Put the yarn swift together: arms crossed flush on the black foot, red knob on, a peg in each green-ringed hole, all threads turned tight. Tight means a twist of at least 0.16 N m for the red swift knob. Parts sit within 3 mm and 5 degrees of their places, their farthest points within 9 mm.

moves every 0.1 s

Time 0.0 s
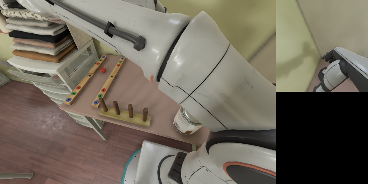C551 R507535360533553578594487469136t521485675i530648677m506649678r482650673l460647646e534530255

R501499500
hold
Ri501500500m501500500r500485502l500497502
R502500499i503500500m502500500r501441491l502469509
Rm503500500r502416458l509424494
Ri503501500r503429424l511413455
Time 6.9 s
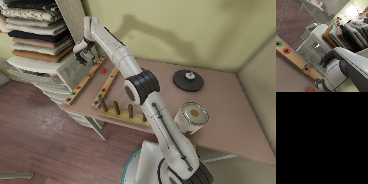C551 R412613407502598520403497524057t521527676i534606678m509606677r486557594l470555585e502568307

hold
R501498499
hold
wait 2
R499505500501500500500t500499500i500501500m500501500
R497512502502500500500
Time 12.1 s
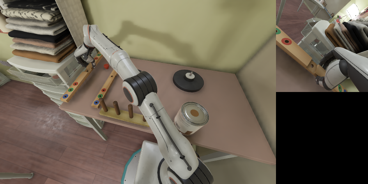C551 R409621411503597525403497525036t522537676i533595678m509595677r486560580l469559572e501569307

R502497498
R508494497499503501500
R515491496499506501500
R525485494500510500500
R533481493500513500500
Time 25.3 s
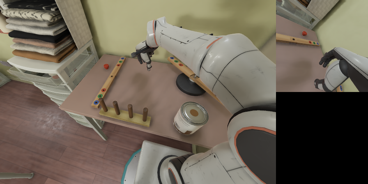C551 R509603391520597515454496589061t522525677i534608678m509608678r486557594l470555585e542530253

R452500510500481501500
R452501511500481502500
R454504510500481502500
R455507510500481502500
R456511510500481502500
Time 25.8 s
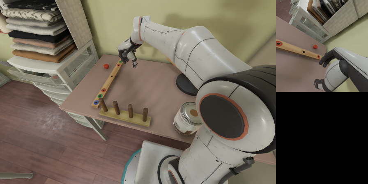C551 R486605397515597520428497569061t522525677i534608678m509608678r486557594l470555585e537532267

R456515510501481501500
R458519509501481501500
R459522508500481502500
R461523508500482502500
R466521508500484502500
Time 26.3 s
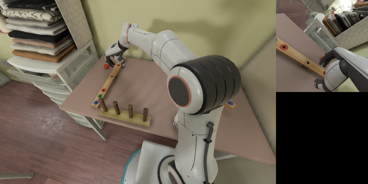C551 R461616403507597524407497537061t522525677i534608678m509608678r486557594l470555585e529538283

R472517506500486502500
R480513504500490502500
R489506501500495501500
R496502500
hold
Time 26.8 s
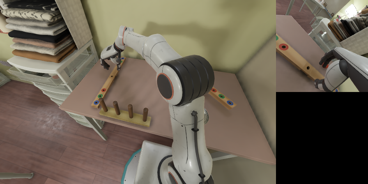C551 R453621405504597525403497525061t522525677i534608678m509608678r486557594l470555585e525544291

hold
hold
hold
R501506499
R501514499
R501519499
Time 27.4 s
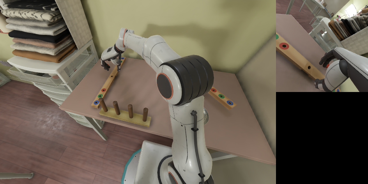C551 R453625405503597525403497526061t522525677i534608678m509608678r486557594l470555585e525544292

R501518499501500501500
R501516498
R501513498
hold
R500501499
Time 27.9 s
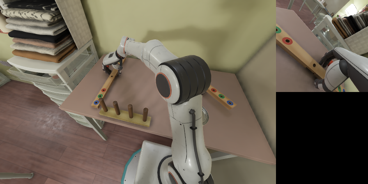C551 R453633405503597525403496526061t522525677i534608678m509608678r486557594l470555585e524545293

hold
hold
Rt500503500i499497500m500496500
Rt500506500i499494500m500494500
Ri500494500m500494500
Rt500504500i500494500m500494500
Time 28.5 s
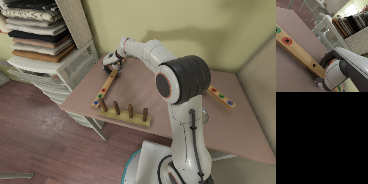C551 R453633405503597525403496526050t522531677i534602678m509602678r486557594l470555585e524545293

Rt500504500i500494500m500494500
Ri500494500m500494500
Rt499504500i500494500m500494500
Rt499504500i500494500m500494500
Rt500501500i500499500m500498500
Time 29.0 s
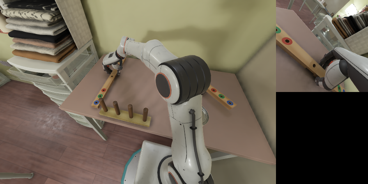C551 R453633405503597525403496526040t521533677i534594679m509595679r486557594l470555585e524545293

Rt501515497i499493498m499493497r500500498l500501498
Rt503530491i498487496m499487494r500500496l501500496
R501499499t504541486i498481494m499482492r500500496l501501496
R501498499t504539487r500500496l501501496
R501494499t504539487i498480494m499480492r500500496l501501496
R501489499r500501496
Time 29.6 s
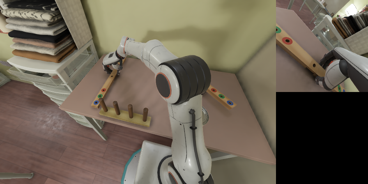C551 R453633405503597525403496526036t522536676i534594678m509594678r486557588l470557579e524545292

R501484499r500501496l500501497
R500483499r500501496l500501497
R500481498
R501482498r500501496l500501497
R501483499
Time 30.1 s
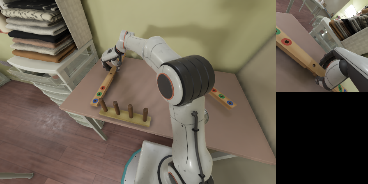C551 R453624405503597526403496525036t522536676i534594678m509594678r486558583l470558575e525543291

R501487499
R500492499r499502498l500501499
hold
R501498499
hold
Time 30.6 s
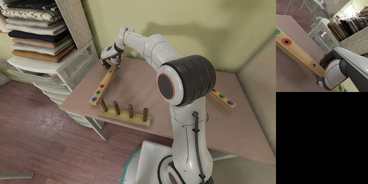C551 R453621405503597526403496526036t522536676i534594678m509594678r486560580l469560572e525543291

hold
hold
R501498498
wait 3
R501490498
R501480498
R501466499
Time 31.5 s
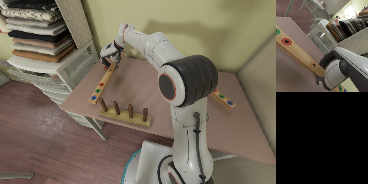C551 R453616405503597526403496525036t522536676i534594678m509594678r486560580l469560572e526543290

R501457499499500500500
R502448498
R504445497
R514446494500502500500
R526454490499504500500
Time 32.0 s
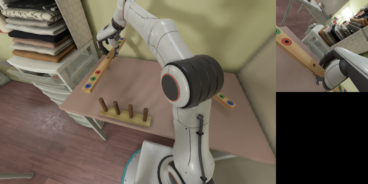C551 R458589403503597526404496527036t522536676i534594678m509594678r486560580l469560572e527541288

R539467485499506500500
R547483482499508500500
R552493480499508500500
R554497480499508500500
R554499480499508500500
